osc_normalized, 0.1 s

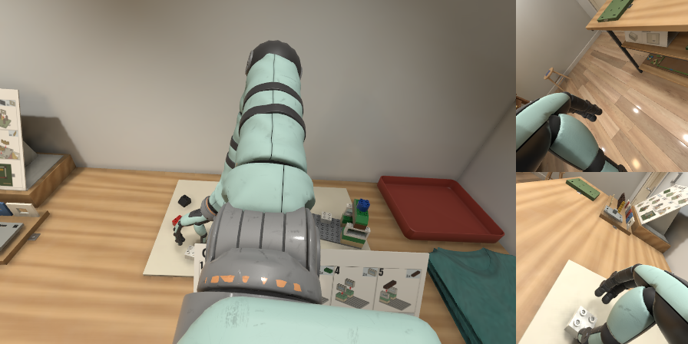R 217 -483 866, 3 21 -98, 99 -16 0, 43, tips 12 11 104, 20 67 105, 5 67 105. L 306 152 921, -5 0 -100, -100 0 5, 81, tips 13 10 103, 18 -89 104, 3 -89 105. Base. Head -84 38. Camera 34 -88 1445, 4 -78 -62, -99 -11 7

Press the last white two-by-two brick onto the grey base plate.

[0.005, 0.002, -0.043, 0.000, 0.000, 0.000, -0.08, 0.000, 0.000, 0.000, 0.000, 0.000, 0.000, 0.000, 0.000, 0.000, 0.000, 0.000, 0.000, 0.000, 0.000, 0.000, -1.00, 0.000, 0.000, 0.000, 0.000, 0.000, 0.000, 0.000, 0.000, 0.000, 0.000, 0.000, 0.000, 0.000, 0.000]
